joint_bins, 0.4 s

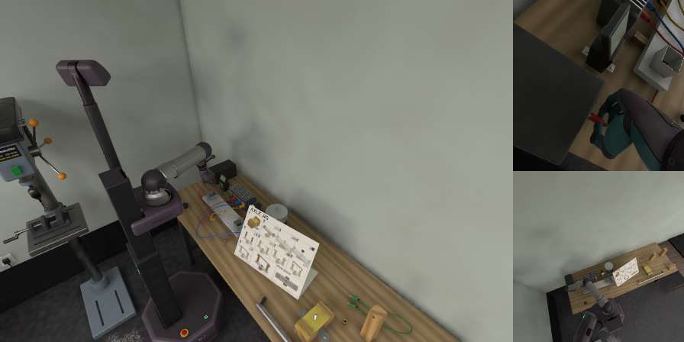R joints -19 92 50 60 103 -61 -8, 514 394 30, 12 50 -86, -1 -87 -50, 1, tips 18 35 105, 19 57 108, 6 45 62, -10 43 56, -22 41 51. Torso joints 860. Base. Camera -166 -1117 1229, 50 65 -57, 78 -62 -3

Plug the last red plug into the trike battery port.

126 131 128 119 128 127 123 0 128 128 128 128 128 128 128 128 128 128 128 128 128 128 128 128 128 128 128
